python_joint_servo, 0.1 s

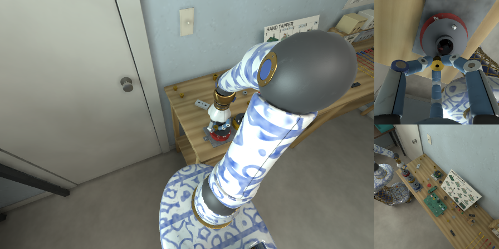R joints 77 9 51 134 -12 41 168, 334 -149 80, 1 -1 -100, -100 9 -1, 18, tips 0 -16 146, 15 9 146, -15 8 146. Torso joints 522. Base. Head -22 55. Camera 7 124 676, 53 -21 -82, -37 -93 0
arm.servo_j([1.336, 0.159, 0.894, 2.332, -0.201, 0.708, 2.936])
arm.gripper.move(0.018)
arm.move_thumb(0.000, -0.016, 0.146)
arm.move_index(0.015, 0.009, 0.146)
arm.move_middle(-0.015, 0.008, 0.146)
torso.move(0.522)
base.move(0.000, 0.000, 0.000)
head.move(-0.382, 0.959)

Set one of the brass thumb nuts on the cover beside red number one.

arm.servo_j([1.338, 0.154, 0.899, 2.331, -0.196, 0.712, 2.921])
arm.gripper.move(0.004)
arm.move_thumb(0.000, -0.014, 0.145)
arm.move_index(0.012, 0.007, 0.144)
arm.move_middle(-0.012, 0.006, 0.144)
